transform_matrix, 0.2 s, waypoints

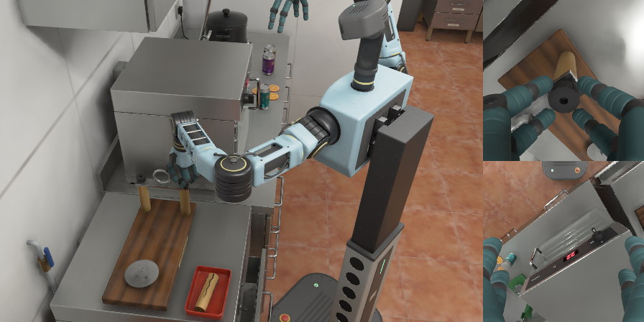R 349 -14 594, 0 0 -100, 0 100 0, 112, tips 19 -66 131, 19 66 131, -19 66 131, -19 -66 131. L 395 425 186, 5 4 -100, -100 5 -5, 22, tips 19 20 131, 19 -18 131, -19 -16 130, -19 17 131. Base. Camera -480 1130 1178, 51 -58 -64, -74 -67 1
right matrix: -1.000 0.001 -0.001 0.349 0.001 1.000 -0.001 -0.014 0.001 -0.001 -1.000 0.594; gripper: 0.112; thumb: 0.019 -0.066 0.131; index: 0.019 0.066 0.131; middle: -0.019 0.066 0.131; ring: -0.019 -0.066 0.131
left matrix: -0.044 -0.998 0.054 0.395 -0.998 0.046 0.036 0.425 -0.039 -0.053 -0.998 0.186; gripper: 0.022; thumb: 0.019 0.020 0.131; index: 0.019 -0.018 0.131; middle: -0.019 -0.016 0.130; ring: -0.019 0.017 0.131
base: 0.000 0.000 0.000

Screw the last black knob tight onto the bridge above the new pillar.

right matrix: -1.000 0.001 0.000 0.348 0.001 1.000 -0.001 -0.014 0.000 -0.001 -1.000 0.594
left matrix: 0.156 -0.986 0.052 0.395 -0.987 -0.154 0.040 0.425 -0.032 -0.057 -0.998 0.195; gripper: 0.042; thumb: 0.019 0.028 0.131; index: 0.019 -0.029 0.131; middle: -0.019 -0.033 0.130; ring: -0.019 0.028 0.131
